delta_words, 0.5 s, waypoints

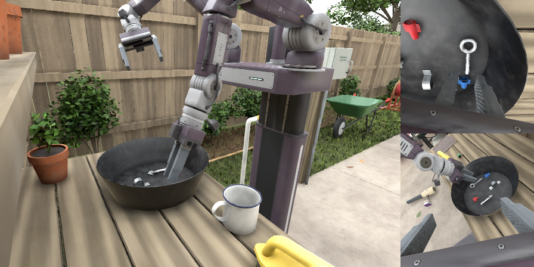R -201 40 851, 36 64 -68, -93 27 -24, 110. L -72 319 537, -34 90 -28, 40 -13 -91, 28. Camera 386, 1 34 94, 100 -3 0

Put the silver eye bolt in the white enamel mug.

R right 0 tipaway 0 L left 2 down 4 near 2 tipaway 5 ccw 10 tipleft 8
